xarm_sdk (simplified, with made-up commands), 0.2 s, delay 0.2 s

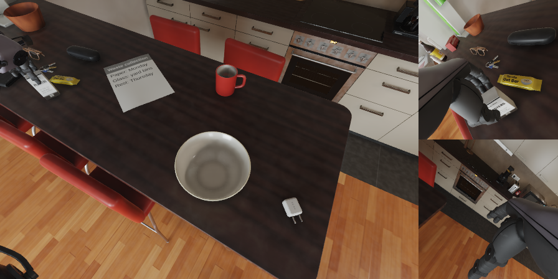R 619 -401 334, 0 0 -100, 100 0 0, 96, tips 15 -12 123, 26 105 124, 5 106 125, -16 106 122, -40 102 103. L 398 845 96, 0 -1 -100, -38 -93 1, 42, tips 15 -18 125, 23 -75 125, 5 -75 125, -13 -76 122, -34 -76 109. Base. Camera 220 34 550, 47 26 -84, 49 -87 0
right.set_servo_cartesian([618.8, -400.6, 334.0, -180.0, 0.0, 90.0])
right.set_gripper_position(850)
right.move_thumb(15.0, -12.0, 123.1)
right.move_index(25.9, 105.4, 124.4)
right.move_middle(5.0, 106.3, 125.3)
right.move_ring(-16.1, 106.2, 121.7)
right.move_little(-39.7, 102.0, 103.2)
left.set_servo_cartesian([398.1, 845.1, 96.1, 179.5, -0.1, -22.1])
left.set_gripper_position(372)
left.move_thumb(14.6, -18.1, 124.7)
left.move_index(23.0, -75.3, 125.2)
left.move_middle(5.0, -75.0, 125.3)
left.move_ring(-13.4, -76.1, 121.8)
left.move_little(-34.2, -76.4, 109.4)
base.move(0.0, 0.0, 0.0)

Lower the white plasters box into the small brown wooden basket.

right.set_servo_cartesian([618.9, -400.5, 334.0, -180.0, 0.0, 90.0])
left.set_servo_cartesian([398.3, 845.4, 86.6, 179.6, -0.1, -22.0])
left.set_gripper_position(374)
left.move_thumb(14.7, -18.0, 124.7)
left.move_index(22.7, -75.8, 125.5)
left.move_ring(-13.6, -75.9, 121.8)
left.move_little(-34.0, -76.6, 109.4)
